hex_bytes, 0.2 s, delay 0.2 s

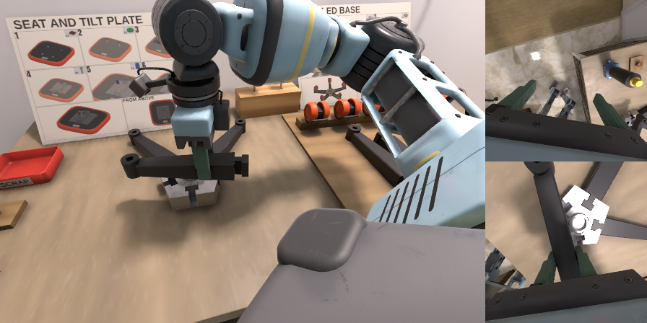R -63 264 303, 1 100 -1, 3 1 100, 36. L -437 85 -79, 0 100 0, 21 0 98, 110. Base. Head -52 40. Camera 360, 0 65 76, 100 0 0

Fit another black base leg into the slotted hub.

A2184684F7FF8145C1C1A800800800800800800000800800800800800
